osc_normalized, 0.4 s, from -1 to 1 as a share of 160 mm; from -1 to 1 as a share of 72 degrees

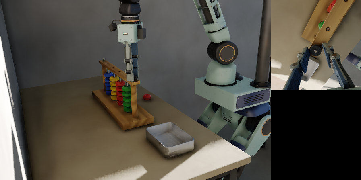R 508 60 207, 1 0 -100, -72 -70 0, 38. Base. Camera 892 929 484, -39 -86 -34, -90 43 -5

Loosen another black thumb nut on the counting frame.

[0.000, 0.000, 0.000, 0.007, -0.004, -0.666, 0.45, 0.000, 0.000, 0.000]
